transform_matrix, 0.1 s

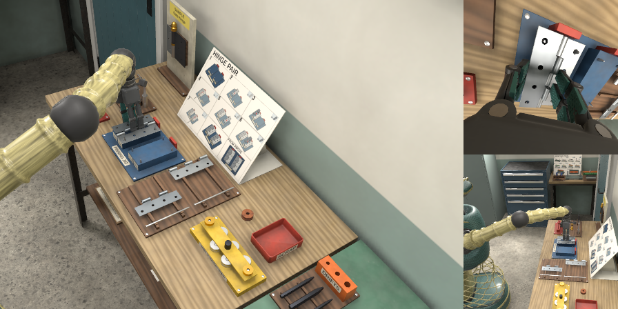R 877 -120 55, -5 -21 -98, -25 -94 22, 51. Base. Camera 19 -1196 1216, 59 43 -69, 65 -75 9
matrix: 0.967 -0.251 -0.051 0.877 -0.256 -0.943 -0.211 -0.120 0.005 0.217 -0.976 0.055; gripper: 0.051
base: 0.000 0.000 0.000

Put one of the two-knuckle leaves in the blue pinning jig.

matrix: 0.967 -0.251 -0.050 0.877 -0.256 -0.943 -0.211 -0.120 0.006 0.216 -0.976 0.054; gripper: 0.040
